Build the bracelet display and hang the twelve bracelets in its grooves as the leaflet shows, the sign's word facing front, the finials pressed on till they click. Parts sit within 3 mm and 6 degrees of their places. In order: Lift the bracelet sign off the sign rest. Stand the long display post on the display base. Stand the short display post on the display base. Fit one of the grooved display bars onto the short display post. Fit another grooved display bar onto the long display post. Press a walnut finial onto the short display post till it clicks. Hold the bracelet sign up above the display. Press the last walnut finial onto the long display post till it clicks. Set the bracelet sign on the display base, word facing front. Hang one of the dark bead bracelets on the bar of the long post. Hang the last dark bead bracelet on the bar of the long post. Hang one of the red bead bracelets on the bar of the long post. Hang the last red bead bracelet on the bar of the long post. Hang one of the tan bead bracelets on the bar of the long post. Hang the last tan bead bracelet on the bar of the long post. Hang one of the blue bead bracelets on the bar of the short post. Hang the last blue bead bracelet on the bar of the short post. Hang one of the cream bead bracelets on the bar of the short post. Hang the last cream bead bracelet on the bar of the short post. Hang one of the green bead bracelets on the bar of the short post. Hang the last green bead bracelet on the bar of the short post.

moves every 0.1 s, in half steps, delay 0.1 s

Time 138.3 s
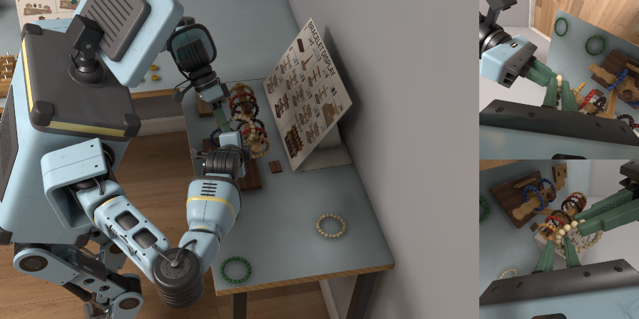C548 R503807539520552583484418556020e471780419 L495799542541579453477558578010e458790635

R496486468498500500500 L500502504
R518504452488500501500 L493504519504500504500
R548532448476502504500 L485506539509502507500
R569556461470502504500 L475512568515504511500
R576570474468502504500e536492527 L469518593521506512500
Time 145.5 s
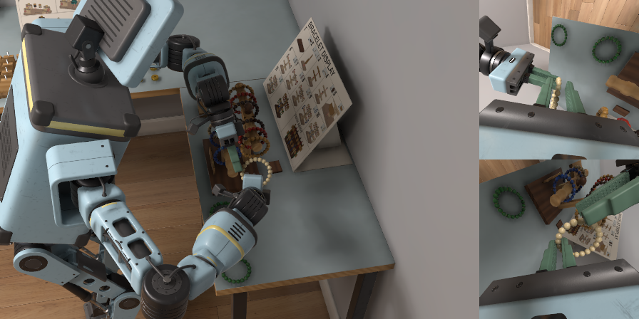C548 R512830522509558581503419558012e465788414 L504820527531579447492558581025e460800624

L512508497
hold
hold
L500500500500500500475
hold
hold
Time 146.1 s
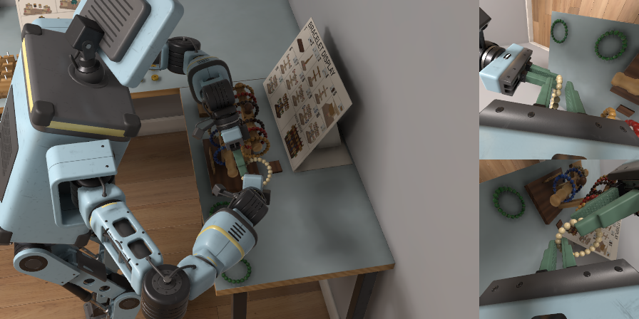C548 R512830522509558581503419558012e465788414 L506822526532579448493557582018e460800623

hold
R500500500500500500510
R500500500500500500509
hold
hold
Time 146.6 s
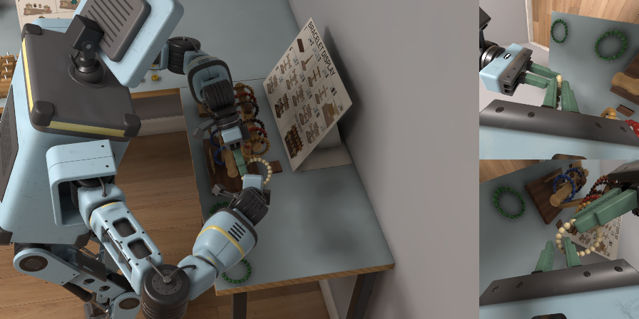C548 R512830522509558581503419558021e465788414 L506822526532579448493557582010e460800623

R500498496
R499488484
R494482470498500500500 L498502500
R484496469486498501500 L494512502506498502500
R474518476472496502500 L487526507514496503500
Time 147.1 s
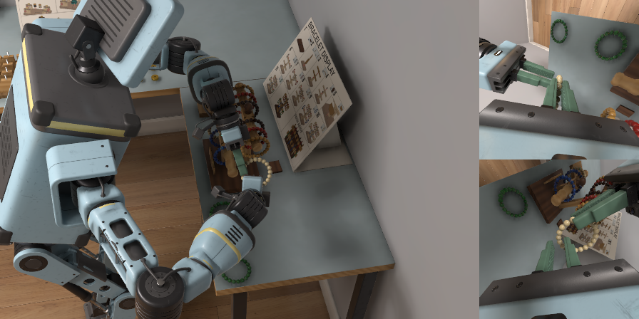C548 R511828517509561579503421561021e461787411 L506823526532580449492556583010e460800623

R473538492466496503500 L477544514524494504500
R474550504464496503500e534492521 L469560518533494505500
R473556510462496503500 L466566521537492505500
R473556510462496503500 L466564523539492505500
R473556510462496503500 L464560533539492505500
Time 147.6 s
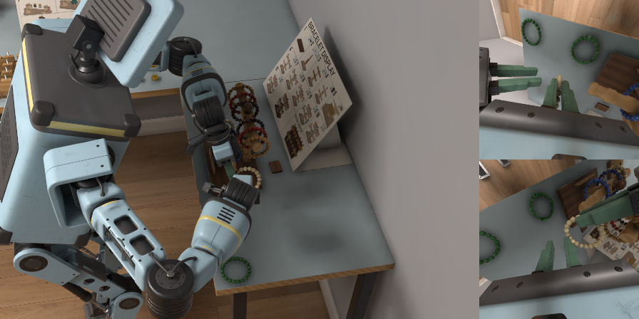C548 R503841517505584554502445584021e470785417 L498838531530592476484529594010e462798618

R473554510462496503500 L466554547535494505500
R473554512464496503500 L471536568529496506500
R473554512464496503500 L477516586522498504500
R473552510462494501500e557498568 L481506590516498505500
R473552508462494501500 L484504579514500503500
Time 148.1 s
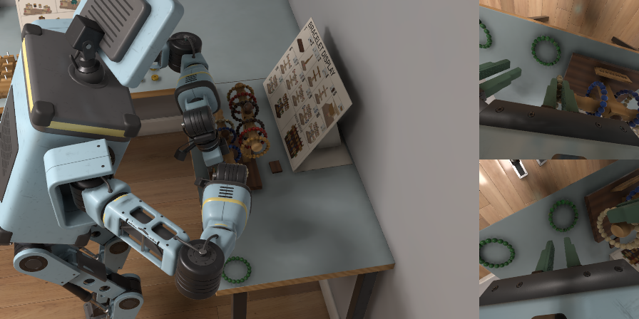C548 R496855520501597523498477597021e484786432 L490846550527596500480505598010e461796625

R477546508468496502500 L490506553510500503500
R481538508472498502500 L494508529506500502500
R486526505480498502500 L499508510
R490516503488498501500 L500504504
hold
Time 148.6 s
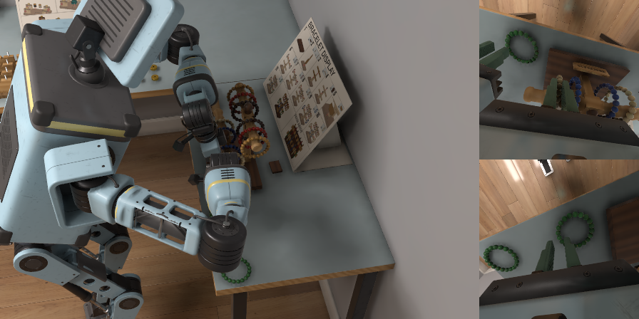C548 R491864522500600501496499600021e493788447 L489847558526596505480500598010e459796630

R498502500
hold
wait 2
R500518500 L500504498
R500536500 L500508498
R500540500 L500508500
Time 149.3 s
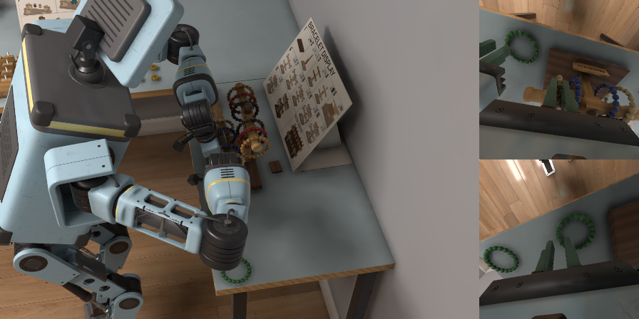C548 R491867522500600500496500600021e493790448 L489848557526596505480500598010e459797630

R500530500
R500518500
hold
hold
R500500500500500500486 L500500500500500500512
